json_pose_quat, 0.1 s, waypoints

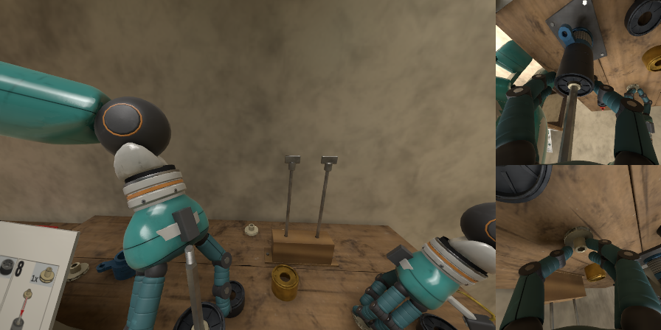R 434 -210 28, 15 48 -87, -80 58 18, 20, tips 0 -17 145, 12 18 146, -12 23 147. L 326 61 148, -27 -35 -90, 86 -51 -6, 56, tips 0 29 148, 12 -39 150, -12 -49 147. Base. Head 3 17. Camera 201 4 374, 96 5 -29, 5 -100 0
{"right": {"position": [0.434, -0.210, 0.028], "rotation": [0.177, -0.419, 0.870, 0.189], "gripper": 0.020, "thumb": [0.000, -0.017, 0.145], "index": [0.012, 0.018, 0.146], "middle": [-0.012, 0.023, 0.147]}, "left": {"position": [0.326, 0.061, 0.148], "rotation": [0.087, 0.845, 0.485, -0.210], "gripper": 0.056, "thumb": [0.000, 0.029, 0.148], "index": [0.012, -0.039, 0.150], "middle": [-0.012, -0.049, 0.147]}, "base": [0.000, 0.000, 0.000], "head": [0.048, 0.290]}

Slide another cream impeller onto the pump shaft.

{"right": {"position": [0.435, -0.210, 0.028], "rotation": [0.177, -0.417, 0.871, 0.188], "gripper": 0.007, "thumb": [0.000, -0.003, 0.140], "index": [0.012, 0.008, 0.142], "middle": [-0.012, 0.032, 0.147]}, "left": {"position": [0.326, 0.061, 0.146], "rotation": [0.087, 0.845, 0.484, -0.210], "gripper": 0.042, "thumb": [0.000, 0.021, 0.146], "index": [0.012, -0.027, 0.149], "middle": [-0.012, -0.050, 0.147]}, "head": [0.066, 0.290]}
